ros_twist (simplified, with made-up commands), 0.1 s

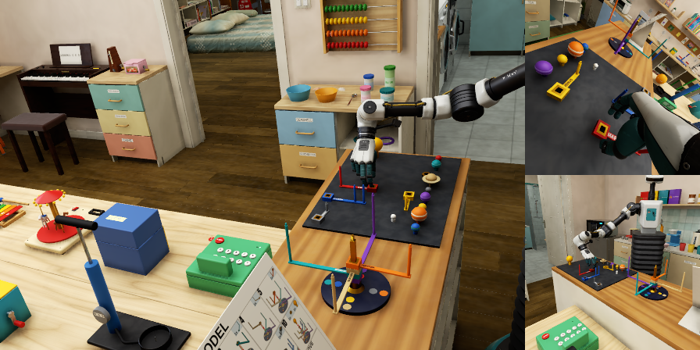R 453 -492 53, -7 5 -100, 64 77 0, 49, tips 15 15 124, 24 79 126, 6 79 125, -10 41 66, -22 39 59. Base. Camera 1089 871 894, -17 -87 -46, -96 25 -13

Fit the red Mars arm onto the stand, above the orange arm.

twist: {linear: {x: -0.004, y: -0.004, z: -0.064}, angular: {x: 0.00, y: 0.00, z: 0.00}}
gripper: {position: 0.039}
thumb: {thumb_x: 0.000, thumb_y: 0.000, thumb_z: 0.000}
index: {index_x: 0.000, index_y: -0.010, index_z: 0.000}
middle: {middle_x: 0.000, middle_y: -0.010, middle_z: 0.000}
ring: {ring_x: 0.000, ring_y: 0.000, ring_z: 0.000}
little: {little_x: 0.000, little_y: 0.000, little_z: 0.000}
cmd_vel: {linear: {x: 0.000, y: 0.000}, angular: {z: 0.00}}
